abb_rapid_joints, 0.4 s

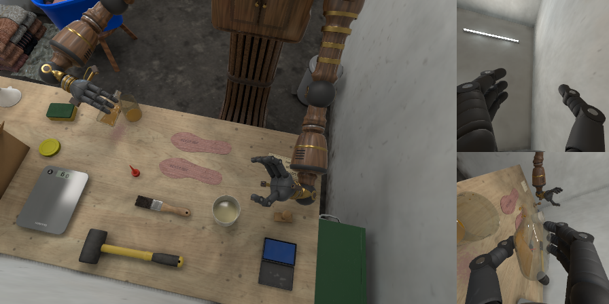R joints 3 54 67 133 -92 -85, 477 -436 154, 24 95 -21, 32 12 94, 48, tips 0 -34 144, 23 26 146, 0 31 146, -23 31 146. L joints 36 3 37 -47 95 -4, 657 91 237, 15 -75 64, 98 3 -19, 88, tips 0 54 145, 23 -52 146, 0 -51 147, -23 -52 147. Torso joints 879. Camera 916 25 936, -42 -4 -91, -20 98 4
T_ROB_R: MoveAbsJ [2.7,54.0,67.3,132.9,-91.7,-84.7], vmax, fine, tool0;
T_ROB_R: g_MoveTo 47.6;
T_ROB_R: Set_thumb [0.0,-34.0,144.5];
T_ROB_R: Set_index [23.0,26.4,146.4];
T_ROB_R: Set_middle [0.0,31.4,146.4];
T_ROB_R: Set_ring [-23.0,31.2,146.5];
T_ROB_L: MoveAbsJ [35.9,2.6,36.8,-47.0,94.6,-4.4], vmax, fine, tool0;
T_ROB_L: g_MoveTo 87.7;
T_ROB_L: Set_thumb [0.0,54.1,144.7];
T_ROB_L: Set_index [23.0,-52.0,146.1];
T_ROB_L: Set_middle [0.0,-51.3,146.9];
T_ROB_L: Set_ring [-23.0,-52.1,147.0];
Set_torso [879.0];

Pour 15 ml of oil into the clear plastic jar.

T_ROB_R: MoveAbsJ [4.1,54.6,67.5,132.0,-95.1,-67.4], vmax, fine, tool0;
T_ROB_R: g_MoveTo 32.7;
T_ROB_R: Set_thumb [0.0,-15.1,139.7];
T_ROB_R: Set_index [23.0,16.5,143.3];
T_ROB_R: Set_middle [0.0,19.9,144.5];
T_ROB_R: Set_ring [-23.0,18.0,143.6];
T_ROB_L: MoveAbsJ [36.3,2.6,36.0,-47.1,95.0,-4.6], vmax, fine, tool0;
T_ROB_L: g_MoveTo 88.0;
T_ROB_L: Set_thumb [0.0,54.0,144.7];
T_ROB_L: Set_index [23.0,-51.9,145.9];
T_ROB_L: Set_middle [0.0,-51.7,146.9];
T_ROB_L: Set_ring [-23.0,-52.4,146.9];
